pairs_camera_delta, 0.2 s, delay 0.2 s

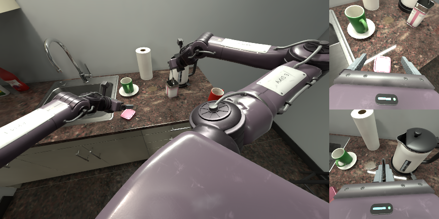R 48 -264 688, -32 -10 94, 90 -33 27, 7. L -238 -33 631, 29 -4 96, 91 31 -26, 102. Camera 580, 0 -64 -77

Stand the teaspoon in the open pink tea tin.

R: position x=+2 y=+45 z=+47 rotation rx=+1.7 ry=-0.7 rz=+0.7 grip=-7 | L: position x=+0 y=+0 z=+0 rotation rx=+0.0 ry=+0.0 rz=+0.1
